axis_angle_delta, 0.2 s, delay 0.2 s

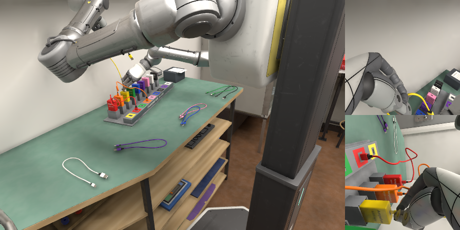R 716 40 949, 60 44 -67, -50 86 12, 0, tips 17 43 134, 18 58 136, 7 48 68, -11 46 60. L 730 57 1207, -14 -56 -82, -97 23 0, 0, tips 19 -45 122, 20 -56 124, 7 -48 68, -11 -46 60. Base. Camera -247 642 1373, 63 -62 -48, -72 -69 -4

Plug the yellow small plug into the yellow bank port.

right position: 0.1 0.0 -0.5; rotation: -0.41 0.90 -0.16 0.3; thumb: 0.5 3.7 -2.0; index: 0.8 -3.7 -2.2; middle: 0.0 0.0 0.0; ring: 0.0 -0.1 0.1
left position: 0.1 0.0 -0.1; rotation: -0.17 0.96 0.23 0.1; thumb: 0.4 -2.9 -1.7; index: 0.6 2.6 -2.2; middle: 0.0 0.0 0.0; ring: 0.0 0.0 0.0
base: 0.0 0.0 0.0
